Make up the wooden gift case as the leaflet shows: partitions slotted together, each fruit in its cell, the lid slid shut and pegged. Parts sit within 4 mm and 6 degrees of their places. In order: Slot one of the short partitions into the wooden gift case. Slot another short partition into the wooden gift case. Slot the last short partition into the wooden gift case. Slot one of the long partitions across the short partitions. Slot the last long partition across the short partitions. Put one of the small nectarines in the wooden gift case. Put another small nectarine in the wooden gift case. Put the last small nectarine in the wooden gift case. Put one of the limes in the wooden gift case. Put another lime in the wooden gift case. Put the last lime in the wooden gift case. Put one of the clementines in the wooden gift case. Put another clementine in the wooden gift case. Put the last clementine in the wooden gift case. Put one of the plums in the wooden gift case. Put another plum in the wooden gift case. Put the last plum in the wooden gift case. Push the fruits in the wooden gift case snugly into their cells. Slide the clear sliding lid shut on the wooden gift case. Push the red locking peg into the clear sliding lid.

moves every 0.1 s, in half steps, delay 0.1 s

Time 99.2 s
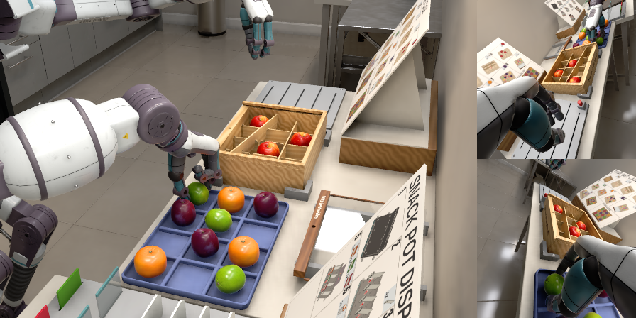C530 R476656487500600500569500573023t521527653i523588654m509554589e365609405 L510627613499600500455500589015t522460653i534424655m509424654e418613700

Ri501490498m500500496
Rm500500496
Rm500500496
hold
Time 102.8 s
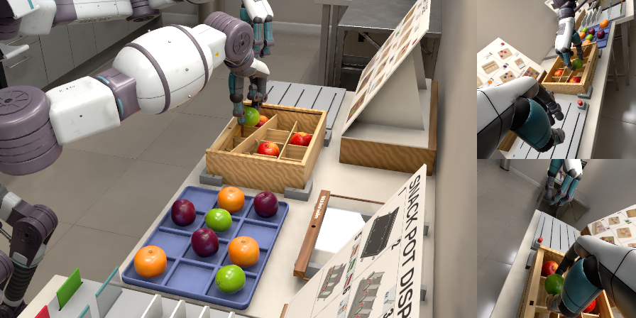C530 R504642546500600500555500583024t521528653i522587654m509556578e409601447 L510627613499600500455500589015t522460653i534424655m509424654e418613700

R500532502e496514498
R500526500e500510500
R500516500
hold
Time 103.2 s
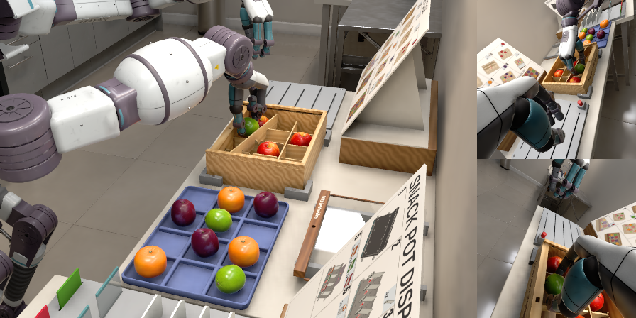C530 R504648546500600500555500583024t521528653i522587654m509556578e409605447 L510627613499600500455500589015t522460653i534424655m509424654e418613700

hold
hold
Rt498494500i499504500
Rt498491500
Rt498491500
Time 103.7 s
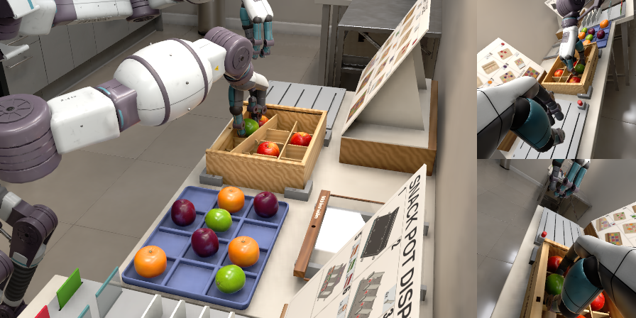C530 R504648546500600500555500583027t521526653i522589654m509556578e409605447 L510627613499600500455500589015t522460653i534424655m509424654e418613700

Ri502504500
Rt499500500
Rt500502500i502501500
Rt500503500i502500500
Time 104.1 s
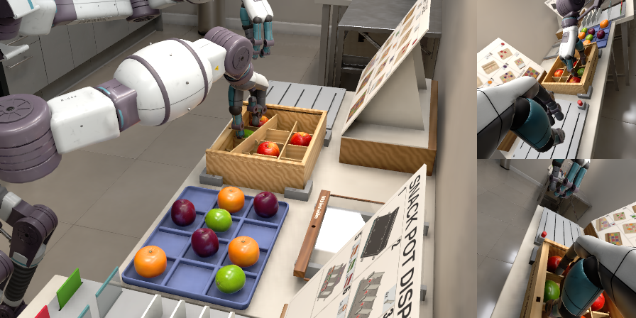C530 R504648546500600500555500583035t519519653i524593654m509556578e409605447 L510627613499600500455500589015t522460653i534424655m509424654e418613700

Ri502500500
Ri502500500
Ri502500500
Ri502500500
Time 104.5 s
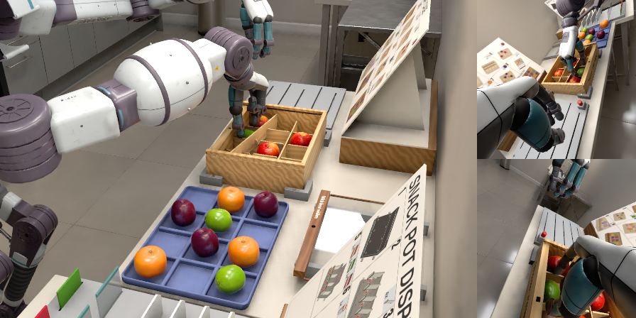C530 R504648546500600500555500583033t519521653i526593654m509556578e409605447 L510627613499600500455500589015t522460653i534424655m509424654e418613700

Ri502500500
R500498500t502500501i495502501m500498515
R500478500t502502500i494502500m500498514
R500454496t502506500i495498500m500499510
R497434480500506500500t501500500i498499500m499501503
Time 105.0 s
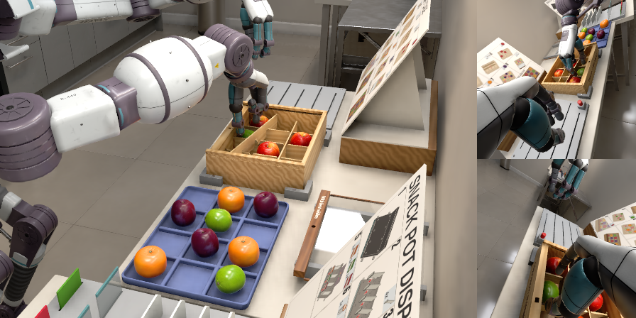C530 R504645546500600500555500583032t521522653i523595655m509554591e409604447 L510627613499600500455500589015t522460653i534424655m509424654e418614700

R495432456500512500500e480460469
R493454423500520500500e467468450
R493482399500528500500m500500501e452484435
R492502387500532502500e448494432
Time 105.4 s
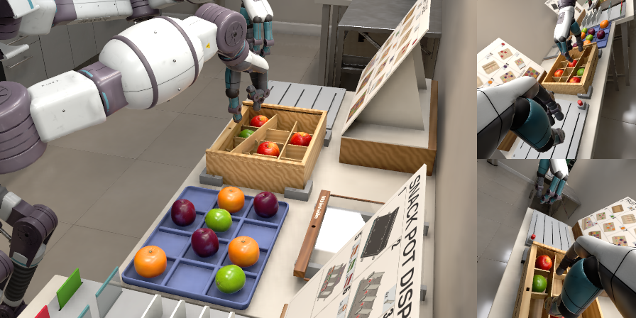C530 R502634534500600499564500577032t522522653i522594655m508555592e405597441 L510627613499600500455500589015t522460653i534424655m509424654e418613700

R492500387500530500500e444492434
R491502389500530500500e444494438
R491498391500532500500e446494444
R489500391500532500500e444494446
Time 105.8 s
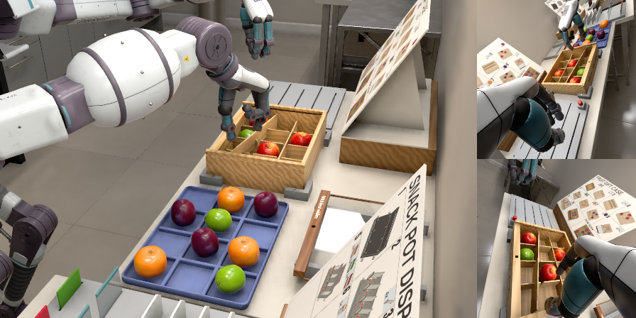C530 R501634510500600500580500560032t522522653i522594655m508554593e393596426 L510627613499600500455500589015t522460653i534424655m509424654e418613700

R491500389500530500500e447494452
R492502387500530502500e447494456
R491500389500532502500e449494460
R491500389498532500500e448494462
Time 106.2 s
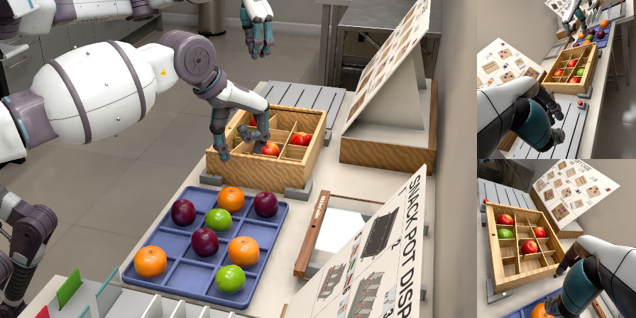C530 R499634487500600501592500540032t522522653i522594655m508554593e381595416 L510627613499600500455500589015t522460653i534424655m509424654e418613700

R491500389498530500500e448496464
R491500389498530500500e454496469
R491500389498532500500e458496473
R489500391500532500500e460496475
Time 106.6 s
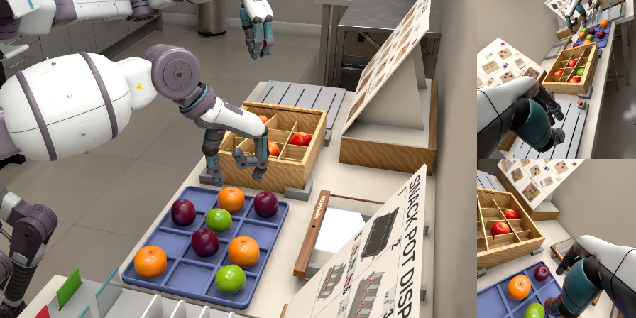C530 R497634464500600500598500518032t522522653i522594655m508554593e371594408 L510627613499600500455500589015t522460653i534424655m509424654e418613700

R489498389500530500500e459496477
R489502389498530500500e461498479
R491506391498530500500e469498484
R493520397498530500500e473504486
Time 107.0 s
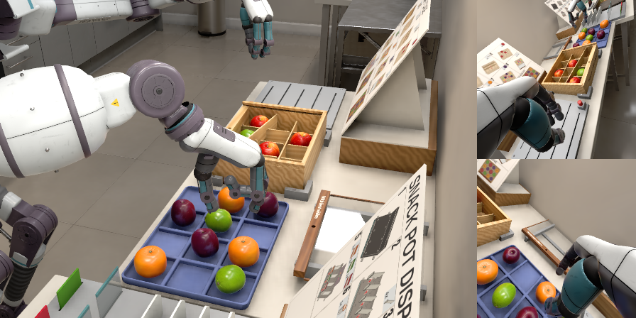C530 R496634440500600501600500495032t522522653i522594655m508554593e362594403 L510627613499600500455500589015t522460653i534424655m509424654e418613700

R492532407498526500500e477510488
R494540439498518500500e486514493
R498536470500510500500e490512495
R499524490
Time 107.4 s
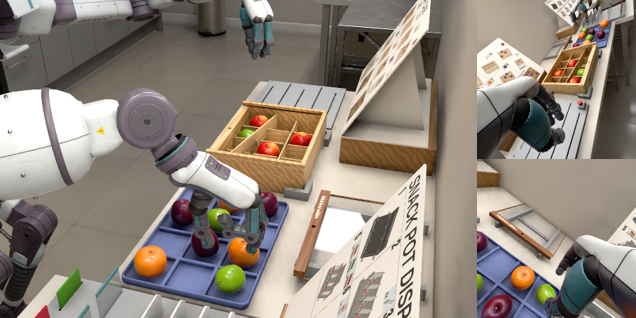C530 R494641424500600501598500479032t522522653i522594655m508554593e357595401 L510626613499600500455500589015t522460653i534424655m509424654e418613700

R500510498498500500500
hold
hold
R500510500500508500500t500499500i500501500
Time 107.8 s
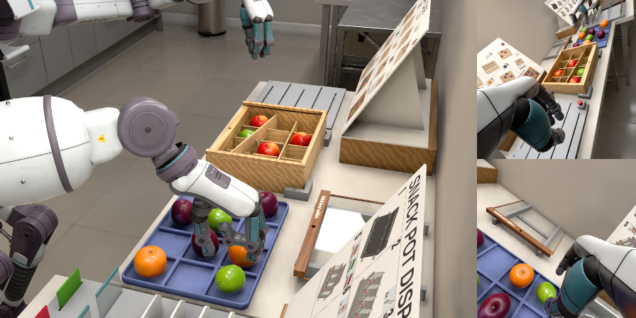C530 R494643423500600500598500479032t522522653i522594655m508554593e357596400 L510627613499600500455500589015t522460653i534424655m509424654e418614700

R500522500500516500500t500496500i500504500
R500536500500522500500
R500544500500524500500
R500548500500516500500
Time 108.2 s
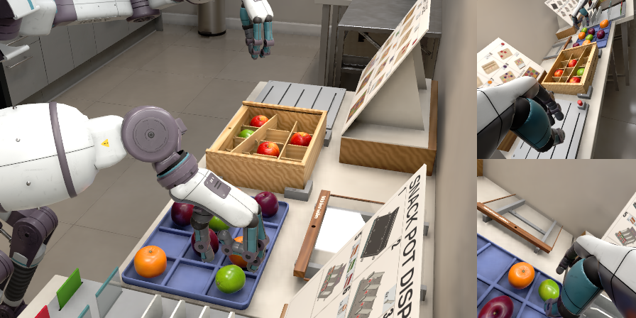C530 R494648423500600500594500467037t521519653i522597655m508554593e357598401 L510627613499600500455500589015t522460653i534424655m509424654e418614700

R500542500
R500526500
hold
hold
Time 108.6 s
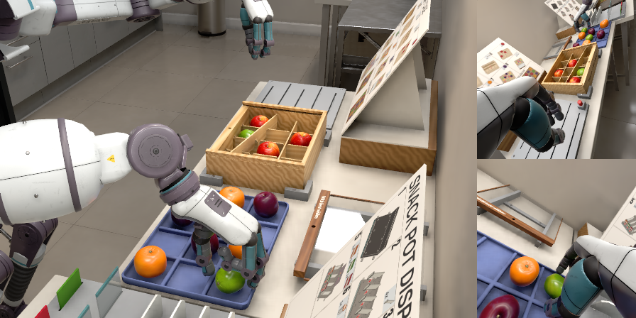C530 R495656423500600500593500462038t521518653i522598655m508554593e358601401 L510627613499600500455500589015t522460653i534424655m509424654e418614700

hold
Rt500503500i500498500
Rt500506500i500495500
hold
Rt500504500i500495500
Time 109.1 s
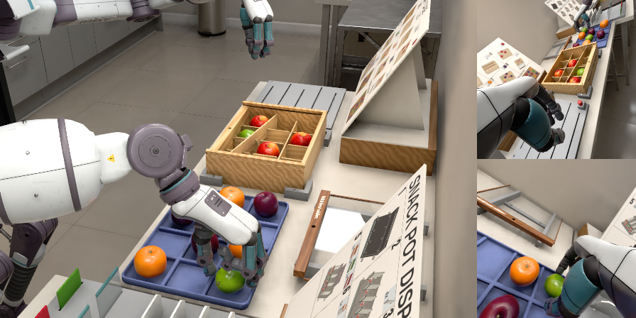C530 R494655423500600500593500462032t521522653i522595655m508554593e358601401 L510627613499600500455500589015t522460653i534424655m509424654e418614700

Rt500504500i500494500
hold
Rt500503500i501494500
Rt500501500i500497500
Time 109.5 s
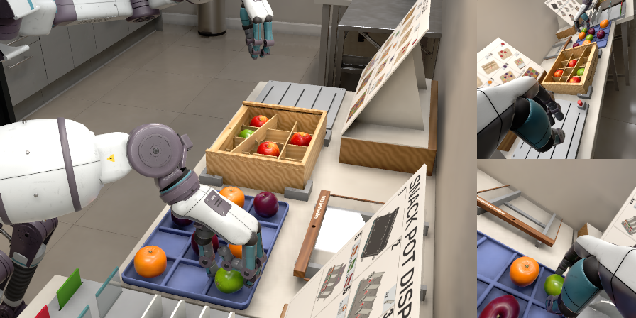C530 R494655423500600500593500462027t521526653i522590655m508554593e358601401 L510627613499600500455500589015t522460653i534424655m509424654e418614700

Rt501505499i501493499m500500498
Rt501510498i501490498m500499496
Rt501511498i502488497
Rt501513498i502487498m500500496
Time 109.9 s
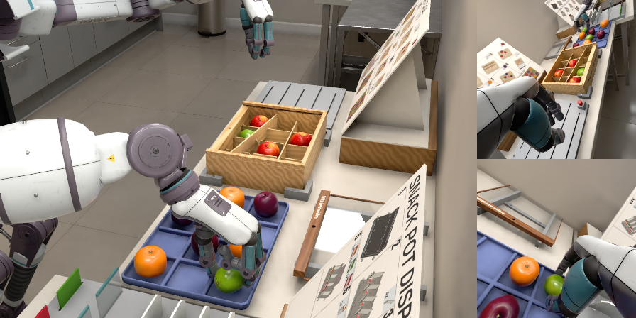C530 R494655423500600500593500462024t522527653i522588655m508554590e358601401 L510627613499600500455500589015t522460653i534424655m509424654e418614700

Rm500500496
Ri501489498m500500496
Rm500500496
hold
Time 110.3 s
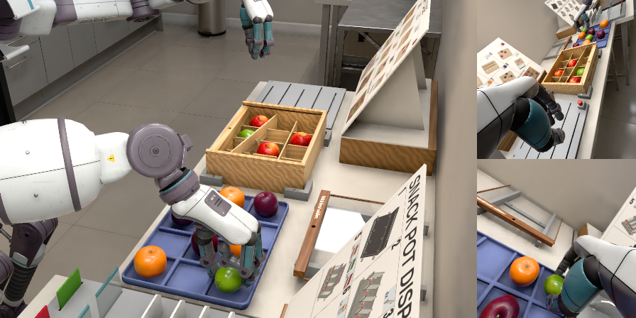C530 R494655423500600500593500462023t522527653i523587655m508554585e358601401 L510627613499600500455500589015t522460653i534424655m509424654e418614700

Rm500500496
R500498500
R500488500m500500497
R500476500m500501498e500484500
